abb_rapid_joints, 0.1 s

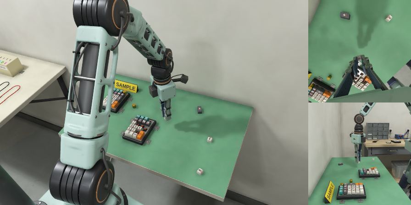R joints -16 35 -5 109 5 36 40, 494 94 79, 2 0 -100, -52 -85 -1, 14. Torso joints 430. Base. Camera -105 -338 847, 57 46 -69, 55 -83 -10
MoveAbsJ [-15.6,35.0,-5.0,108.7,4.6,35.6,39.5], vmax, fine, tool0;
g_MoveTo 14.3;
Set_torso [429.7];
Set_base [0.0,0.0,0.0];

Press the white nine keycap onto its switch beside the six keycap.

MoveAbsJ [-28.1,33.1,-11.5,113.3,11.2,34.2,66.8], vmax, fine, tool0;
g_MoveTo 12.3;
Set_base [0.0,-0.1,0.0];
